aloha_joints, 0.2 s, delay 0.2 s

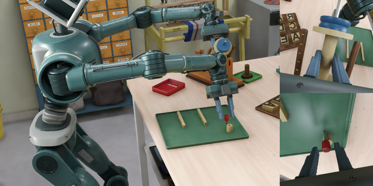R joints 96 4 -117 47 -90 87 -61, 620 -152 65, 10 -43 -90, 97 24 0, 33. L joints 97 27 -94 44 -37 73 -74, 648 122 222, 11 -78 -62, -99 -11 -4, 23. Torso joints 380. Base. Camera 348 -1588 854, -3 91 -42, 100 -1 -8
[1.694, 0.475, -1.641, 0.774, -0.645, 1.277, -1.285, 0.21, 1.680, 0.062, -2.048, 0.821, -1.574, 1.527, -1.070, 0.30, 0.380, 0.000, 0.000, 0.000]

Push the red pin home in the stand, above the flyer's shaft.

[1.695, 0.476, -1.641, 0.776, -0.645, 1.276, -1.284, 0.09, 1.678, 0.056, -2.048, 0.809, -1.572, 1.530, -1.068, 0.06, 0.380, 0.000, 0.000, 0.000]
